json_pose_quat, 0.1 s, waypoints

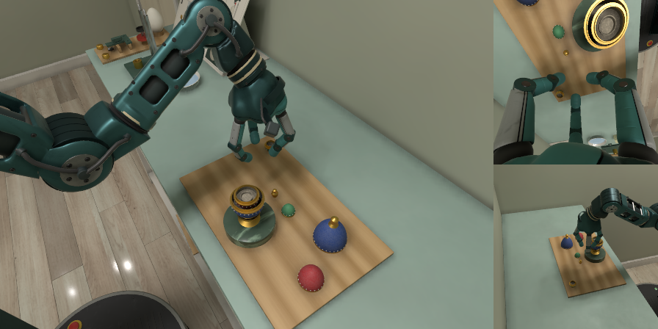R 560 41 137, -1 0 -100, -75 66 0, 39, tips 0 -28 152, 25 14 152, -24 14 152. Camera 384 -350 557, 24 63 -74, 91 -41 -6
{"arm": {"position": [0.560, 0.041, 0.137], "rotation": [0.003, 0.409, -0.912, 0.000], "gripper": 0.039, "thumb": [0.000, -0.028, 0.152], "index": [0.025, 0.014, 0.152], "middle": [-0.024, 0.014, 0.152]}}

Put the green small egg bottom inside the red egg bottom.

{"arm": {"position": [0.593, 0.082, 0.118], "rotation": [0.001, 0.424, -0.905, 0.001], "gripper": 0.040, "index": [0.024, 0.014, 0.152], "middle": [-0.025, 0.014, 0.153]}}
